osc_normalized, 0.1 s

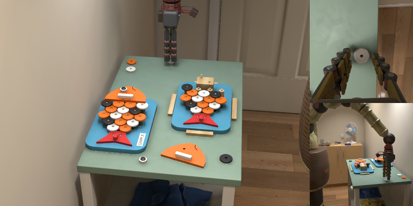R 733 15 821, 0 0 -100, 50 -87 0, 43. Base. Camera -244 1333 1669, 52 -65 -55, -79 -62 -2

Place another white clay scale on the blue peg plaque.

[-0.007, -0.008, -0.033, 0.000, 0.000, 0.000, 0.35, 0.000, 0.000, 0.000]
